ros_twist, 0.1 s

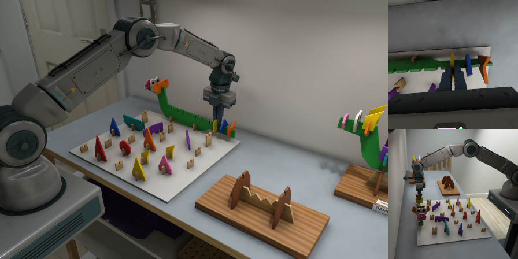R 712 -149 82, 0 7 -100, -6 -100 -7, 5. Base. Camera -261 -702 653, 73 49 -48, 55 -83 -2

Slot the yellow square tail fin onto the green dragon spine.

twist: {linear: {x: -0.006, y: 0.003, z: 0.020}, angular: {x: -0.10, y: 0.00, z: 0.01}}
gripper: {position: 0.000}
cmd_vel: {linear: {x: 0.000, y: 0.000}, angular: {z: 0.00}}
